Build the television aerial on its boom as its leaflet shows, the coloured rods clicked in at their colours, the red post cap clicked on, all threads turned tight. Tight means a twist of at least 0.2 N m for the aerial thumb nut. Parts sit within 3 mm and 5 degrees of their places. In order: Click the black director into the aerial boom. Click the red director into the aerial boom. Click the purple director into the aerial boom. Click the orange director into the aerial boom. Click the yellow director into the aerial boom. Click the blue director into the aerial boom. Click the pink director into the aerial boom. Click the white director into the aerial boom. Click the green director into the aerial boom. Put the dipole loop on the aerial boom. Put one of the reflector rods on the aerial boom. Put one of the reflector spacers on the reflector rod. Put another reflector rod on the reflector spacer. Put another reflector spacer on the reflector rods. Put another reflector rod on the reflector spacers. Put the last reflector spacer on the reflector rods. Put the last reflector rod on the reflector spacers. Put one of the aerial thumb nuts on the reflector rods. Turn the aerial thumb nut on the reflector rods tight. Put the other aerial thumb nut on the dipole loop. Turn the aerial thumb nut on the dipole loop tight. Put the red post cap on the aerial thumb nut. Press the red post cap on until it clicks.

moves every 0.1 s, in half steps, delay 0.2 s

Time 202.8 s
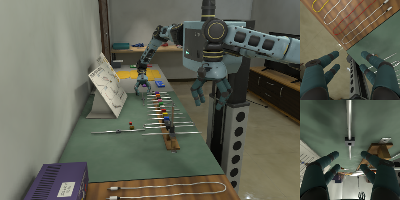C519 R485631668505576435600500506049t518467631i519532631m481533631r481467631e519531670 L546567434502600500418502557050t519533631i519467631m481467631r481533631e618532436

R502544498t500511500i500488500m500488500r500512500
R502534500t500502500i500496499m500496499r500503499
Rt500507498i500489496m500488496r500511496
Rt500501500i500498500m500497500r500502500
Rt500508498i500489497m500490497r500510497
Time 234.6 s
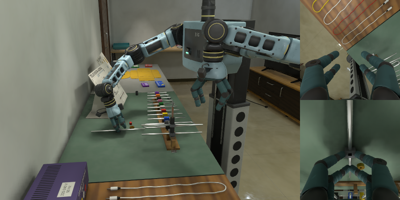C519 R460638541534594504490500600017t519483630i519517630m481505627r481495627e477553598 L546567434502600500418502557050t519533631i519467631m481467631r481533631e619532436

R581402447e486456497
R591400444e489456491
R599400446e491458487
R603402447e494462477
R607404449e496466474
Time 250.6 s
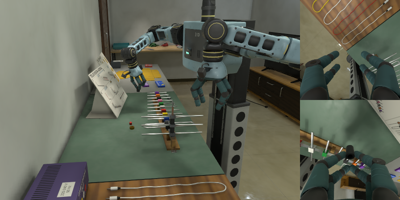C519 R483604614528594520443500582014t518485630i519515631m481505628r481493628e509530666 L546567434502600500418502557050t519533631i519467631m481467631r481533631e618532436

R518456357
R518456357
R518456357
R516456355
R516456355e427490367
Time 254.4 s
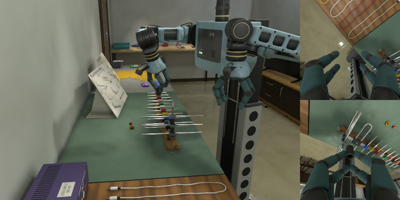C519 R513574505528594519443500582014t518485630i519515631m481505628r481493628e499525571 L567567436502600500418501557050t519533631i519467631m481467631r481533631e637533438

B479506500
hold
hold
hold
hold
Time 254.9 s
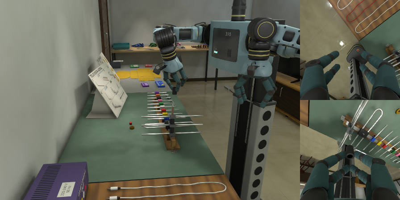C519 R527574507528594519443500582014t518485630i519515631m481505628r481493628e516525573 L580567437502600500418501557050t519533631i519467631m481467631r481533631e652532439

hold
hold
hold
hold
hold
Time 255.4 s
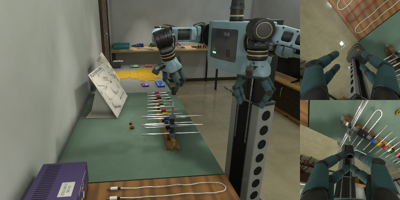C519 R526574507528594519443500582014t518485630i519515631m481505628r481493628e515525573 L580567437502600500418501557050t519533631i519467631m481467631r481533631e652532439

hold
hold
R502500502
R500506500
R500516498
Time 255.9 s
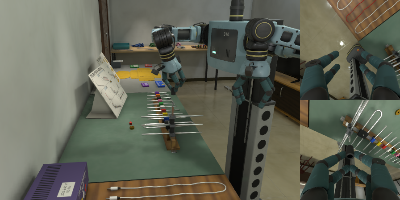C519 R526575507528594519443500582014t518485630i519515631m481505628r481493628e515525573 L579567437502600500418502557050t519533631i519467631m481467631r481533631e652532439

R500526498500500502500
R500528500
R500524500
hold
hold
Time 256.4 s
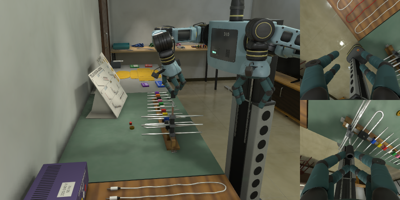C519 R526578506528594520443500582014t518485630i519515631m481505628r481493628e516527572 L579567437502600500418502557050t519533631i519467631m481467631r481533631e652532439

R502502504
R502500504
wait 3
R502506504
R501514506502500502500
R501524506
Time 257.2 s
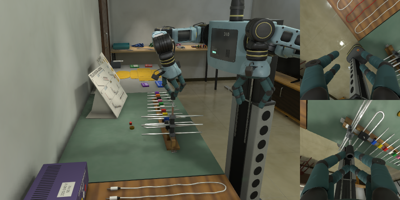C519 R526580506528594519443500582014t518485630i519515631m481505628r481493628e516528572 L579567437502600500418502557050t519533631i519467631m481467631r481533631e652532439

R502530504
R502534504
R502534502
R502536504
R502538504
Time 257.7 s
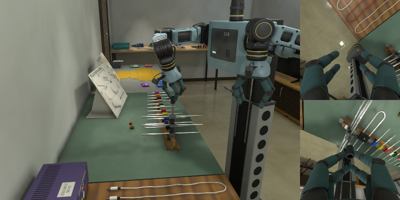C519 R526585506527594520443498582014t518485630i519515631m481505628r481493628e516529572 L579567437502600500418502557050t519533631i519467631m481467631r481533631e652532439

R502544502
R502552502
R502548502
R502542502
R502532504
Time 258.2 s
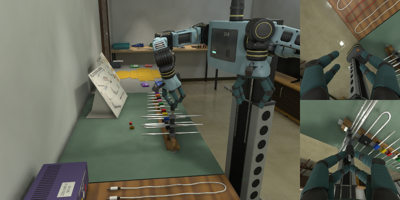C519 R526594506527594521443498582014t518485630i519515631m481505628r481493628e516533571 L579567437502600500418502557050t519533631i519467631m481467631r481533631e652532439

R502522504
R502514504
hold
hold
hold
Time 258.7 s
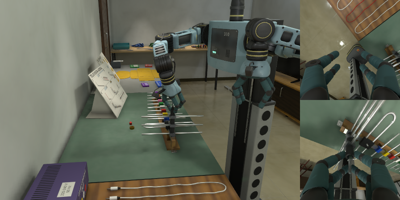C519 R526599506527594520443498582014t518485630i519515630m481505628r481493628e517536571 L579567437502600500418502557050t519533631i519467631m481467631r481533631e652532439

hold
R500506504
hold
R502506504
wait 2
R502502504t500505499i500492497m500497499r500503499
R502500502t500501500i500501500m500501500r500501500
Rt500498500i500502500m500502500r500498500
Rt500496500i500504500m500504500r500496500
Rt500494500i500505500m500509501r500492501
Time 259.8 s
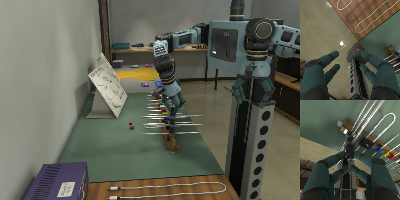C519 R526599506526594520443498582015t518484631i519516630m481506628r481493628e517536571 L579567437502600500418502557050t519533631i519467631m481467631r481533631e652532439

R502498504i500505500m500511502r500490502
Rt500498500i500502500m500510502r500491502
Rm500507502r500493502
hold
Rr500497501
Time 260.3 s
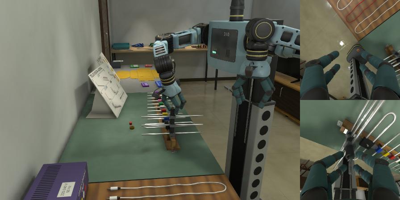C519 R526599506527594520443498582027t518478631i519522631m481517630r481483629e517536571 L579567437502600500418502557050t519533631i519467631m481467631r481533631e652532439

hold
Rm500501500
hold
hold
hold
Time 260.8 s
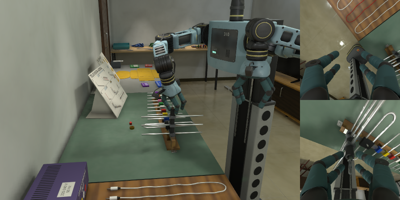C519 R526599506527594520443498582027t518478631i519521631m481521631r481479631e517536571 L579567437502600500418502557050t519533631i519467631m481467631r481533631e652532439

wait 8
R496492500t500489500i500511500m500512500r500488500
R490482495i500512500
R481472486
R475464482i500505500
R470460477
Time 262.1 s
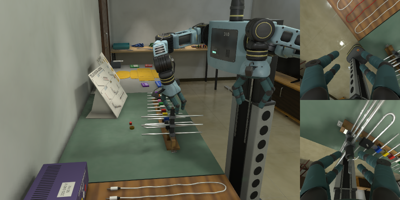C519 R525598506527594520443498582041t518471631i519528631m481529631r481472631e517536571 L579567437502600500418502557050t519533631i519467631m481467631r481533631e652532439

R466460475
R464460475
R464460477500502500500
R468456495500512502500
R474456522500524502500
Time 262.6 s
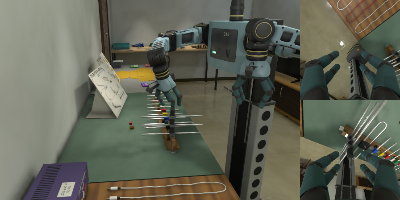C519 R519591501527594520443499582049t518468631i519533631m481533631r481467631e521533565 L579567437502600500418502557050t519533631i519467631m481467631r481533631e652532439

R482470567500538502500
R493486608500548500500
R504504637500554498500
R513514652498554498500
R519520654500552498500
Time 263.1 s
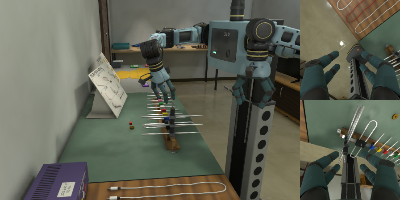C519 R514585506529594516458498590049t518468631i519533631m481533631r481467631e515530573 L579567437502600500418502557050t519533631i519467631m481467631r481533631e652532439

R521524654500550498500
R521528654500548496500
R519532654500546496500
R519534654502546496500
R521534652502544498500
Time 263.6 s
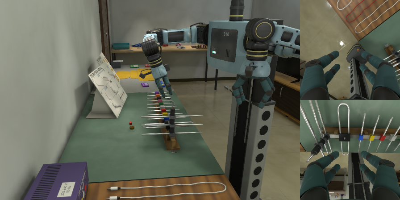C519 R516588535532595503491500600049t518468631i519533631m481533631r481467631e506532609 L579567437502600500418501557050t519533631i519467631m481467631r481533631e652532439

R521536652502544498500
R521536650500544498500
R521536650500544498500
R521536650500542498500
R519536650502542498500
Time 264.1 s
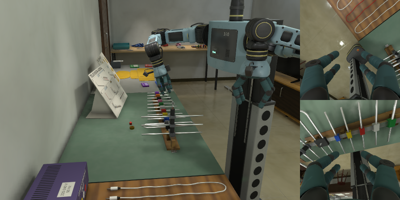C519 R520595564532594493522500598049t518468631i519533631m481533631r481467631e515534642 L579567437502600500418502557050t519533631i519467631m481467631r481533631e652532439

R519538650502542498500
R519538648502542500500
R521538648502542500500
R519538648502542500500e645464561
R519538648502542500500e639468542
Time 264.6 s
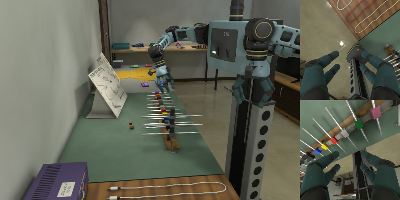C519 R523602592530594483549500587049t518468631i519533631m481533631r481467631e540531667 L579567437502600500418502557050t519533631i519467631m481467631r481533631e652532439

R520538646500542500500e632472527
R520538646500542500500
R520540646500542500500
R520540646502542500500
R520540646502542500500e571484496
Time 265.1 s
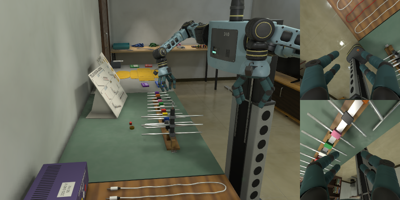C519 R527610621524594475572500570049t518468631i519533631m481533631r481467631e568524676 L579567437502600500418502557050t519533631i519467631m481467631r481533631e652532439

R518540644502544500500e559494495
R517540634502542500500e549500496
R516538622502540500500
R515540608502536500500
R512540595502534500500
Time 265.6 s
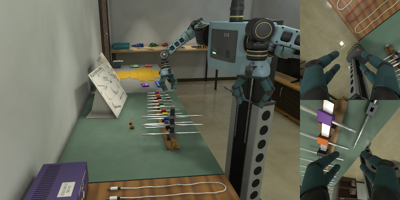C519 R530618649516594469589500546049t518468631i519533631m481533631r481467631e582521676 L580567437502600500418502557050t519533631i519467631m481467631r481533631e652533439

R511544579502532500500
R508546565502528500500
R506544543
R504538522502510500500e490522503
R501526508
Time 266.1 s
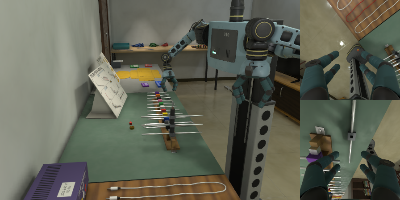C519 R533626667508594466597500524049t518468631i519533631m481533631r481467631e584524676 L579567437502600500418502557050t519533631i519467631m481467631r481533631e652533439

hold
hold
hold
hold
hold
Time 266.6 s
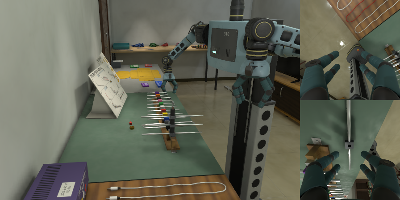C519 R533631670507594467598500520049t518468631i519533631m481533631r481467631e582526676 L579567437502600500418502557050t519533631i519467631m481467631r481533631e652532439

hold
hold
hold
R500500498
R500500496
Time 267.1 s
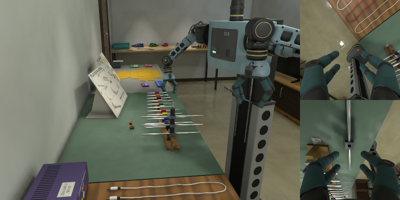C519 R533631670507594467598500520049t518468631i519533631m481533631r481467631e582526676 L579567437502600500418502557050t519533631i519467631m481467631r481533631e652532439

hold
hold
hold
hold
R500518500t500512500i500488500m500488500r500512500
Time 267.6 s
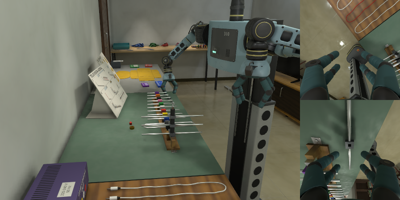C519 R533631669507594467598500520049t518468631i519533631m481533631r481467631e582526676 L579567437502600500418502557050t519533631i519467631m481467631r481533631e652532439

R500536500500502502500
R500550498t500512500i500488500m500488500r500512500
R500550500t500502500i500495500m500495500r500505500
R500538500t500505499i500493498m500493498r500507498
R500522500500500500500t500504500i500496500m500496500r500504500
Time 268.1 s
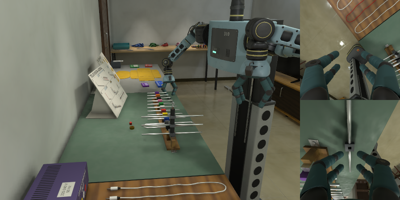C519 R533636669506594466598500519027t518479631i519522631m481522631r481478631e580528676 L579567437502600500418502557050t519533631i519467631m481467631r481533631e652532439

Ri500496500m500496500r500504500
Rt500500501i500501501m500499501r500500501
Rt500505498i500491497m500493497r500507497
Rt500512495i500482493m500484493r500516493
Rt500516493i500477490m500480490r500521490
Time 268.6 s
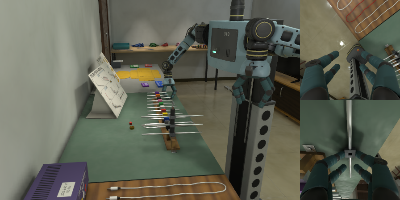C519 R533640669506594466598501519021t518482631i519519631m481517631r481483631e577530676 L580567437502600500418502557050t519533631i519467631m481467631r481533631e652532439

Rt501514494m500485493r500515493
Rt501515494i500476490m500489495r500511495
hold
Rt500515494
hold
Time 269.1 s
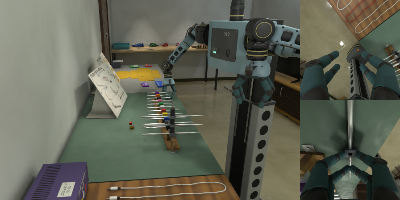C519 R533640669506594467598500519018t519484630i519518630m481506626r481494626e577530676 L580567437502600500418502557050t519533631i519467631m481467631r481533631e652532439

R500500500t500518493i500472487m500485492r500515492
R500492500t500521491i500467483m500481489r500519489
R500478500t500521490i500467482m500480488r500520488
R502454498t500519491i500470484m500483490r500517490
R502432496t500513495i500478491m500492496r500508496e545472496
R503410490500496500500t500510497i501482493m500495498r500505498
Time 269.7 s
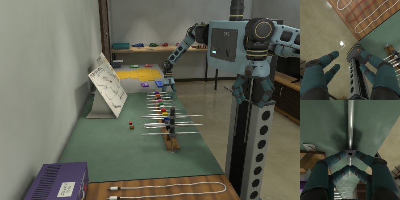C519 R533639669506594466598500519017t519484630i519518630m481505627r481495627e577530676 L579567438502600500418502557050t519533631i519467631m481467631r481533631e652532439

R501392484500492500500t500513495i501478491m500492496r500508496
R501378470500484500500t500515494i501475489m500488494r500512494
R500370452500478500500t500518492i501472486m500485491r500515491e556450485
R500374428498474500500t500520491i501469484m500482489r500518489e548454484
R500382408498470500500t500522489i501466481m500480487r500520487e537464485
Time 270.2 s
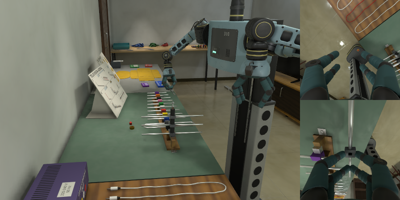C519 R533620666507594467597501524018t519484630i519518630m481506627r481494627e587522675 L580567437502600500418502557050t519533631i519467631m481467631r481533631e652532439

R500400388498466498500i501466481e519470492
R497416373500466498500t499521490i501466481e496484498
R494434363500464498500i501466481e475494506
R492446357498464500500e453504510
R491458351498464500500e432514516
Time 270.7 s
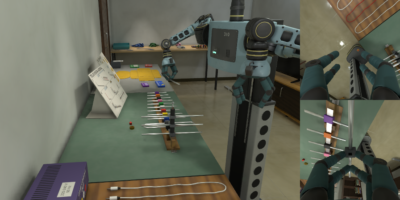C519 R532599647514594470590500543017t518484630i519518630m481505627r481495627e593515673 L580567437502600500418502557050t519533631i519467631m481467631r481533631e652532439

R489466347498466500500e410524518
R489472347498466500500
R489476345498466500500
R487478344498466500500
R487480344498468500500
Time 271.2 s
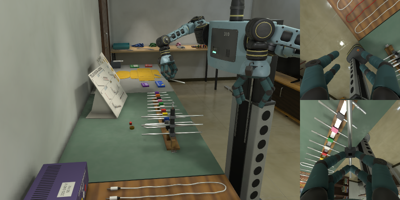C519 R529592618521594474578500563017t518484630i519518630m481505627r481495627e579517676 L580567437502600500418502557050t519533631i519467631m481467631r481533631e652532439

R485482344498468500500
R487482342498468500500
R487482342498468502500
R489482343496468502500e340554380
R489482343496468502500e355542363
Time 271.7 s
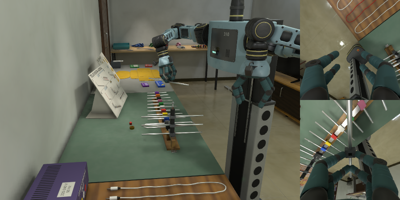C519 R526588588527594480562499579017t518484630i519518630m481505627r481495627e546528670 L579567437502600500418502557050t519533631i519467631m481467631r481533631e652532439

R491480343498466502500e370528350
R491480343498466502500
R493480343498466502500
R497480343498466500500
R499478343498464502500
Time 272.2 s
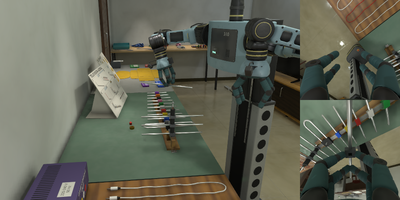C519 R523585558531594486543500590017t518484630i519518630m481505627r481495627e517536645 L579567437502600500418502557050t519533631i519467631m481467631r481533631e652532439

R503476344498464502500
R507476346498462502500
R513478347498460502500
R519480351498458502500
R526490366498458502500
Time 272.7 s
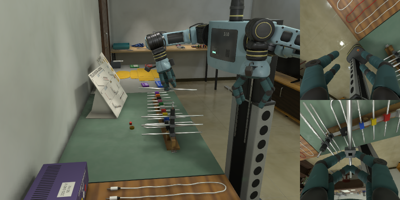C519 R522581528534594494519500598017t518484630i519518630m481505627r481495627e506537611 L579567437502600500418502557050t519533631i519467631m481467631r481533631e652532439

R530500386498460502500
R527514424498470502500
R518522459
R507518485
Rt501518492i500469483m500483490r500517490
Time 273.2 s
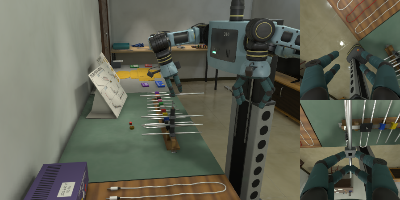C519 R526580505534594503494500600017t518484630i519518630m481505627r481495627e511534581 L580567437502600500418502557050t519533631i519467631m481467631r481533631e652532439

Rt501512496i500477490m500492496r500509496
R502502502t501508498i500483494m500497499r500503499
Ri500483493
Rt500510497r500504498
hold
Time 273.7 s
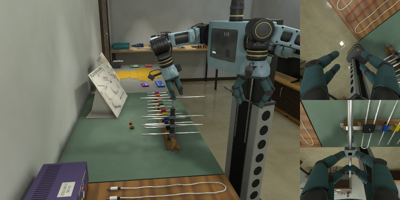C519 R527582503534594502492500600018t519483631i519518630m481506627r481494627e513535579 L579567437502600500418502557050t519533631i519467631m481467631r481533631e652532439

hold
hold
hold
R504498504
R503498506
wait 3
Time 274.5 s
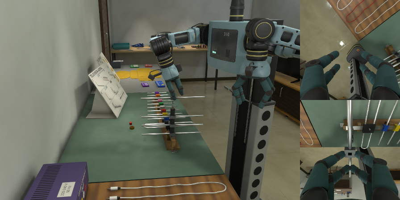C519 R527583504534594502492500600018t519483631i519518630m481506627r481494628e513535579 L579567437502600500418502557050t519533631i519467631m481467631r481533631e652532439

hold
R500502504
R500506504498498500500
R497510506i501483494
R499512506i501483494
R499512506500498500500i501483494
R500512504i501483494
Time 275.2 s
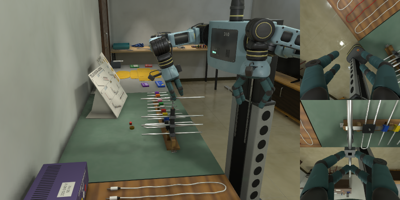C519 R527583504534594502491501600018t519483631i519518630m481506627r481494628e512536579 L579567437502600500418502557050t519533631i519467631m481467631r481533631e652532439

R500512504i502483494
R502514502i502483493
R502514502i502483493
R502516504t500511496i502481492m500494497r500506497
Rt500514495i502478490m500491495r500509495
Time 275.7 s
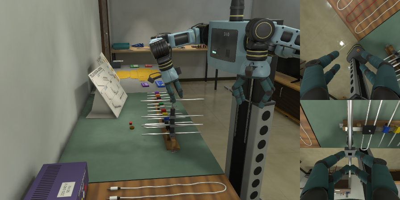C519 R526586504534594503490501600018t519483631i519518631m481506627r481494628e512537580 L579567437502600500418502557050t519533631i519467631m481467631r481533631e652532439

Rt500516493i502476488m500488493r500512493
Rt500519492i502473486m500485491r500515491
Rt500521491i502470484m500483489r500518489
Rt500522490i502467481m500480487r500520487
Ri502467482m500480488
